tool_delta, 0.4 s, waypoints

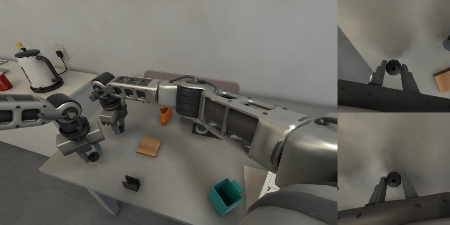R -203 448 400, -1 100 0, 20 0 98, 33. L -256 435 266, 0 100 0, 85 0 52, 33. Base. Head -28 42. Camera 1244, 0 67 74, 100 0 0

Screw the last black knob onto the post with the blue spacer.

R500500486500500500493 L500500500500500500492 B500500500 E499500
